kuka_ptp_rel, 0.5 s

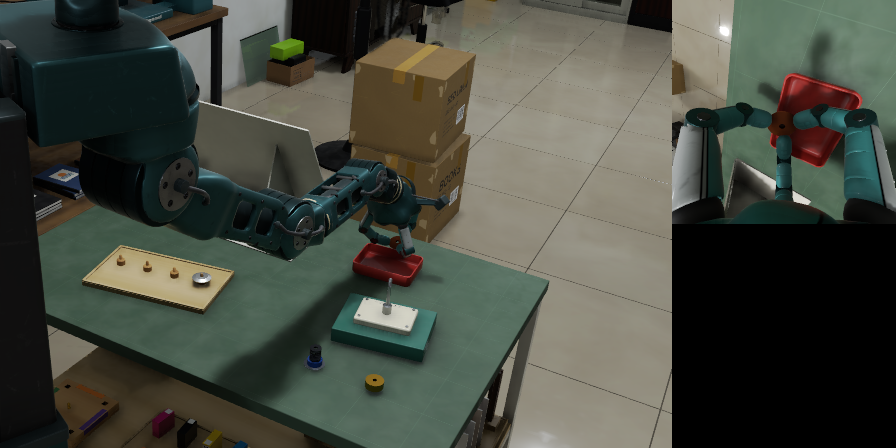R joints -22 51 42 -11 -33 -165, 730 246 47, 32 12 -94, -92 -20 -34, 27, tips 0 -24 136, 18 10 136, -18 10 136. Torso joints 637. Base. Camera -297 -812 871, 56 68 -47, 80 -60 7

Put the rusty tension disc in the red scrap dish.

PTP_REL {A1 0.04, A2 -0.99, A3 -4.36, A4 -1.74, A5 5.26, A6 2.02}
GRIP(12.2)
